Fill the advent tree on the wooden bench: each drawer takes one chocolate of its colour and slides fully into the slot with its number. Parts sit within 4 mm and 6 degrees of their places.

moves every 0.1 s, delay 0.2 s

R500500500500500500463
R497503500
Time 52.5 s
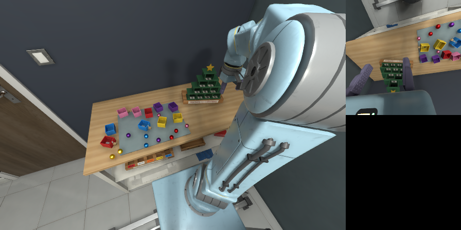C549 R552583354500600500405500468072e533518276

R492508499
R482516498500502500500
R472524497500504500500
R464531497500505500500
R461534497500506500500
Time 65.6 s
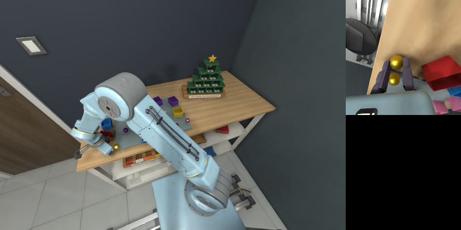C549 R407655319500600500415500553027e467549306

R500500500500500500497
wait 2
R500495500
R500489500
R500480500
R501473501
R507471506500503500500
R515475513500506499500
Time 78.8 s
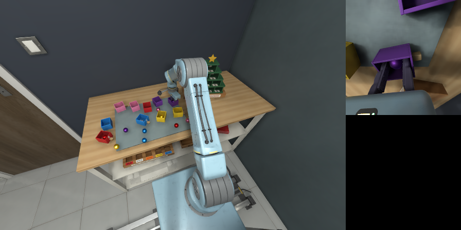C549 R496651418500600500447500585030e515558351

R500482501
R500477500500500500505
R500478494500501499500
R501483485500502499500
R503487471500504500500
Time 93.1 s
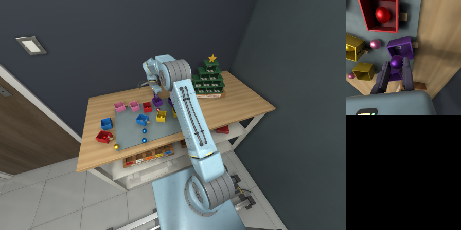C549 R466636416500600500448500585027e500558347

hold
hold
R500500500
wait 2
R500504500
R500509500
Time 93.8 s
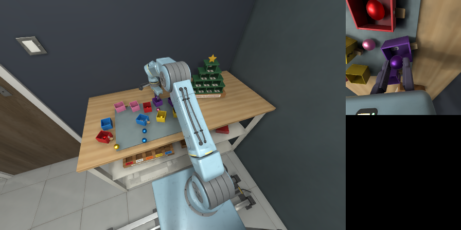C549 R467640417500600500447500585027e500560348

R500515500
R500518500e501507506
R500518500e501507506
R500514500e500506504
R499510499
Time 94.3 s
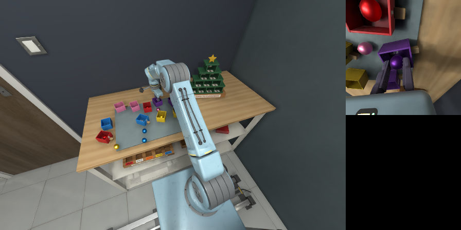C549 R467646417500600500447500585027e500563350

R500507500
R500504500
R500502500500500500510
R500500500500500500503
hold
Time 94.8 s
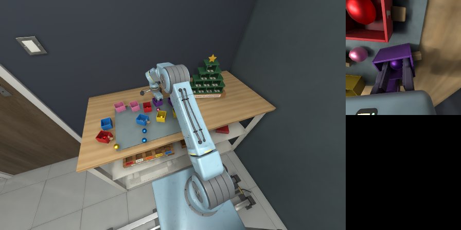C549 R467651417500600500447500585027e500565351

hold
hold
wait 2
R500496500
R500490501
R500481501
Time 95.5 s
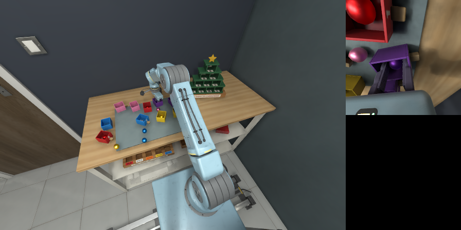C549 R467651417500600500447500585030e500565351

R500475499500499500505
R500476493500496500500
R501481486500493500500
R502488473500488500500
R503493463500486500500
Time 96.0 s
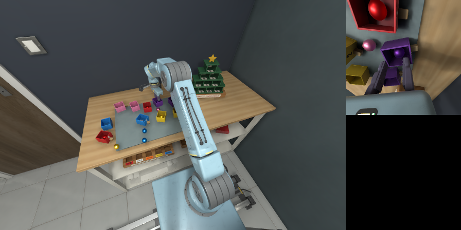C549 R467640415500600500444500583035e501560348

R503499462500486500500
R503505469500488500500
R502509483500493499500
R501511493500496499500
R500509499
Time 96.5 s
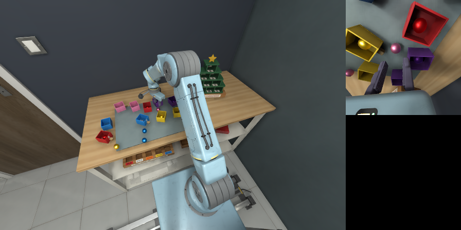C549 R468639400500600500427499569035e504547338

R500504500
hold
hold
hold
R500505500500500501500
R500511500
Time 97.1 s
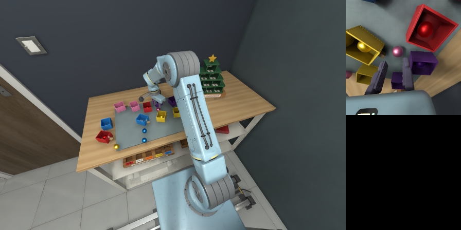C549 R469642398500600500425500566035e504548339

R500517500
R500520500499500500500
R500518500
R500513500
R500507499
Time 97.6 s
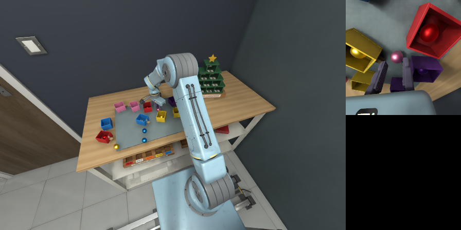C549 R469649398500600500425500566035e503551341

R500503500
hold
R500500500500500500490
hold
hold
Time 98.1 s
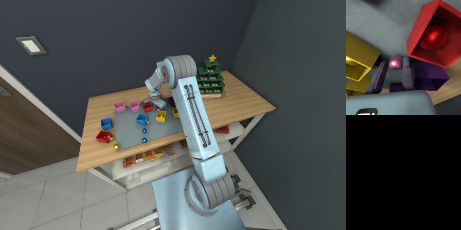C549 R469652398499600500425500566035e502552343

hold
R500500500500500500496
hold
hold
hold
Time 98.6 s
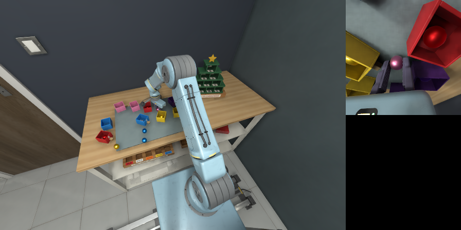C549 R469652398499600500425500566027e503552343

R500495500
R500489500e506495498
R500480501
R500474501500501500500
R494471501500503500500
R486472502500505500500
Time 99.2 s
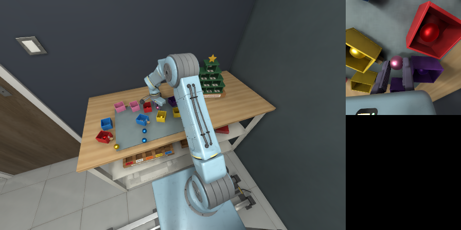C549 R469646398499600500425500566027e504550341

R472479505500507500500
R458485508501509500500
R449490509501510500500
R447493509500511500500
R448496509500511500500
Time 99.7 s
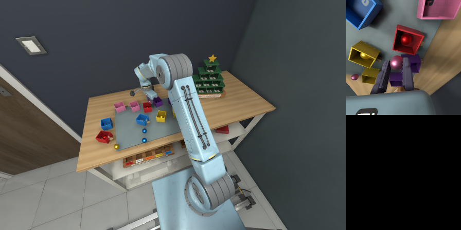C549 R454634400499600500434500575027e499550338

R449500509501510500500
R459506507501508500500
R473512505500506501500
R487516503500504501500
R495515501
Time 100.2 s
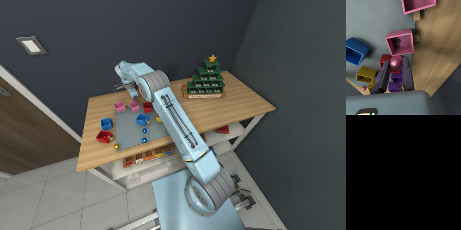C549 R429634404500600500448500586027e480566342

R499509500
R501504500
hold
hold
hold
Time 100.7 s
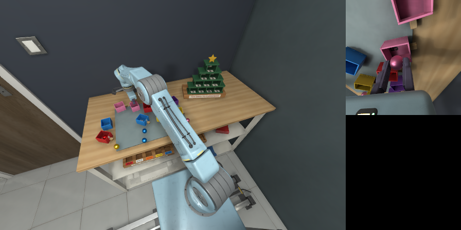C549 R427640405499600500451499587027e478571343

R500504499
R500509499
R500515499
R500518499
R500518500
R500515500
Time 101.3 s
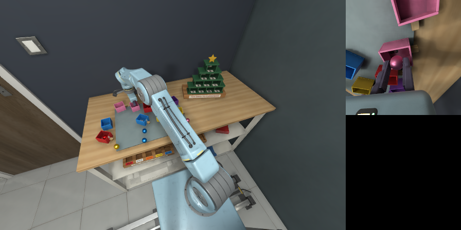C549 R427644405499600500450499587027e477572344

R501510500
R500506500
R500503500
R500502500500501500510
R500500500500501500503
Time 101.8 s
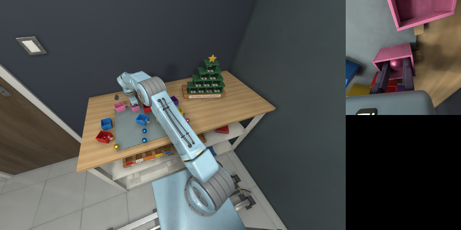C549 R427651405499600500450499587027e477574345

hold
hold
hold
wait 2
R500496500
R500491501
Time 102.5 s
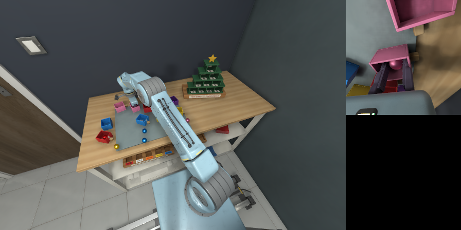C549 R427651405499600500451499587030e477574345

R500482501
R500476499500499500505
R503477492
R507483484500498499500e510476491
R513489473500495499500e515467485
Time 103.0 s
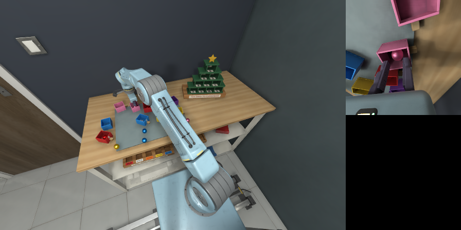C549 R427642404499600500450499587033e477572343

R518493462500492500500
R521496454500491500500
R522497452499491500500
R522498451499491500500
R522499452499491500500
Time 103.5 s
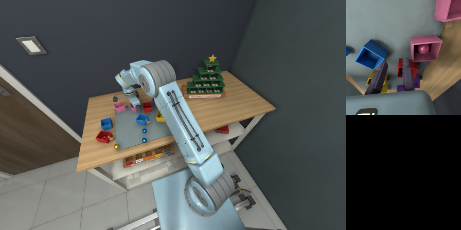C549 R436638386500600501441499580035e485553334

R523500451499491499500
R522500452499491499500
R519502457500492500500
R516505465500494500500
R510509479499496499500
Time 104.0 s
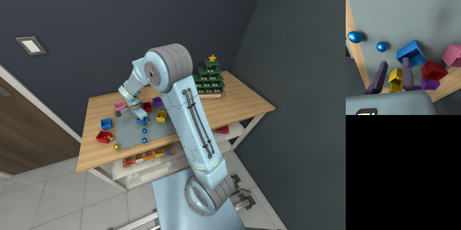C549 R448638360500600500428500569035e495537319

R504511491
R501508498
R500504500
hold
hold
